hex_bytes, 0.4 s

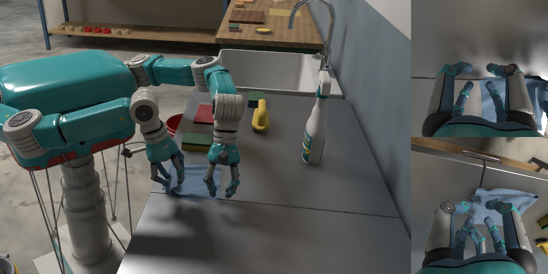R -74 599 822, 29 96 2, 64 -21 74, 32, tips 0 -24 122, 23 0 124, 0 22 124, -23 0 125. L 52 612 785, -5 94 -34, -76 -26 -59, 38, tips 0 26 123, 25 0 123, 0 -26 123, -26 0 123. Camera 653, 1 50 87, 100 -2 0

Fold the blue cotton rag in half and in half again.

7DC8408308008008009138008008007F38007F880080080080D8007FA8367CE805800800800B1C800800800800800800800800800800800800
